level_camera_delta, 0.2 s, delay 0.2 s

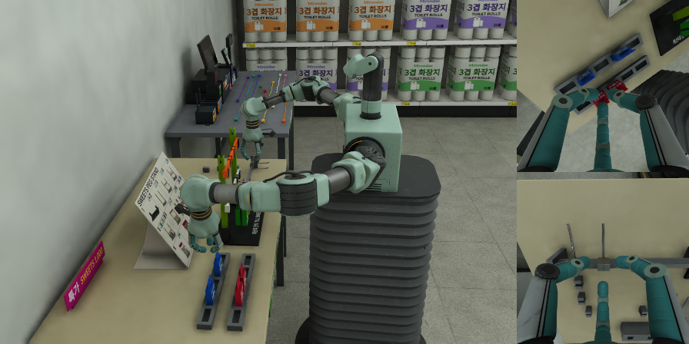R -52 947 2106, 1 100 0, -59 0 -81, 44, tips 0 -30 147, 26 15 147, -26 15 146. L -175 840 1236, 3 95 31, 10 -31 94, 16, tips 0 16 147, 14 -8 147, -14 -8 147. Base. Camera 1052, -1 44 90, 100 3 0

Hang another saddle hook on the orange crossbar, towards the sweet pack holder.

R499501501501500500501t500499500i500500500m499501500 L500500500500500500499t500500500i500500499m500500500 B500500500
